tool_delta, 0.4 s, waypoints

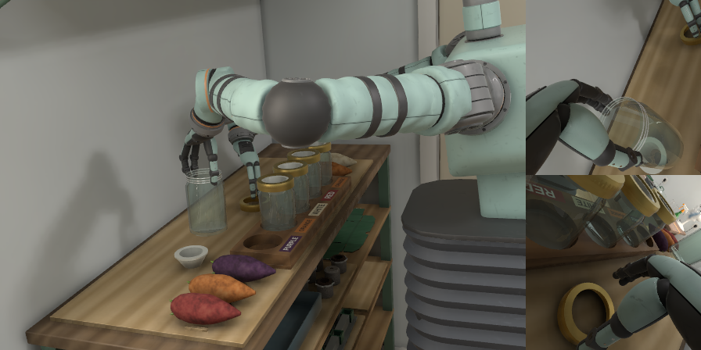R -64 480 1443, 0 100 0, 15 0 -99, 81, tips 13 -10 103, 18 88 104, 3 89 106. L -147 352 1154, -1 100 -1, 63 0 -78, 61, tips 13 -4 105, 18 -78 106, 3 -77 105. Base. Camera 539, -3 30 95, 100 9 0

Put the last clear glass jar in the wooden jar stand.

R500500500t500500500i500501500m500500500 L571555509499501500486t501482499i500512501m500505500 B500500500
